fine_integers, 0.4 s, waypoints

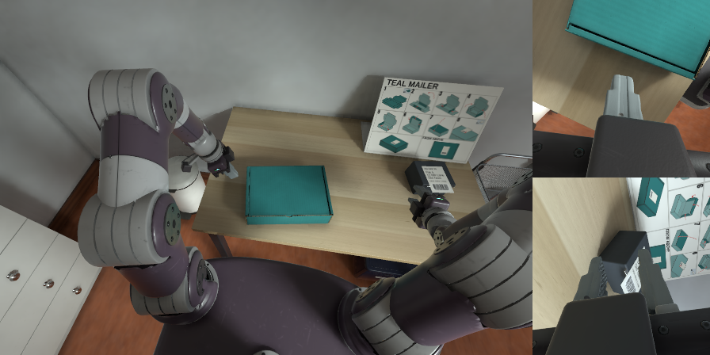R 454 -403 878, 85 -3 -52, 52 -3 85, 36. L 425 192 897, 11 -32 -94, -93 -36 1, 0. Base. Camera 12 11 1539, 54 9 -83, 17 -99 0
45425,-40291,87786,16354,15546,8834,3600,42457,19240,89688,23930,-16478,4152,0,0,0,0

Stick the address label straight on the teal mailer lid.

44273,-54681,86121,13898,16092,10774,3600,42460,19182,89691,23929,-16475,4152,3,-1,1,-2
